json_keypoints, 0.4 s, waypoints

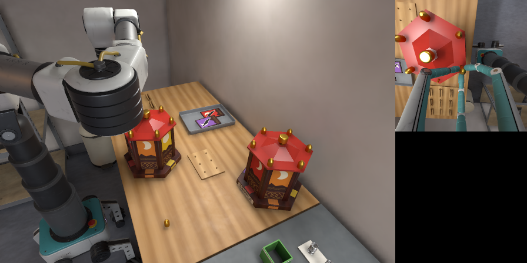R 340 -141 223, 0 0 -100, -87 50 0, 12, tips 0 -10 199, 13 7 199, -10 6 199. Camera 254 -837 674, 38 68 -63, 88 -48 1
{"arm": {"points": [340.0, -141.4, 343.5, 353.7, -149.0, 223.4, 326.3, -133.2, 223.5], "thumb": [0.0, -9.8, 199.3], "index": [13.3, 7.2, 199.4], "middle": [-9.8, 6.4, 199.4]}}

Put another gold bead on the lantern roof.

{"arm": {"points": [343.3, -141.9, 327.5, 351.9, -146.5, 207.5, 334.6, -136.5, 207.5], "thumb": [0.0, -5.4, 198.1], "index": [4.3, 2.3, 196.3], "middle": [-2.5, 3.9, 197.0]}}
